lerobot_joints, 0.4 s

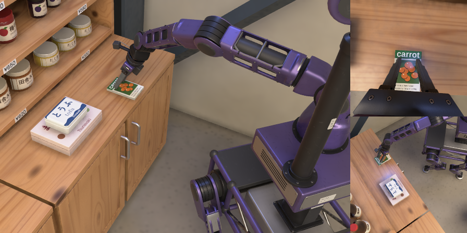R joints -43 81 -28 53 57 33 135, 649 406 27, 30 30 -91, 69 -72 0, 40. Torso joints 47. Camera -609 753 1097, 66 -31 -69, -35 -93 8
{"j1.pos": -43.2, "j2.pos": 80.6, "j3.pos": -27.8, "j4.pos": 53.1, "j5.pos": 57.3, "j6.pos": 32.7, "j7.pos": 135.1, "grip.pos": 50, "t1.pos": 47.0}

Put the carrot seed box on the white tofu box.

{"j1.pos": -43.2, "j2.pos": 79.5, "j3.pos": -25.9, "j4.pos": 57.4, "j5.pos": 58.5, "j6.pos": 29.9, "j7.pos": 132.4, "grip.pos": 50, "t1.pos": 46.8}
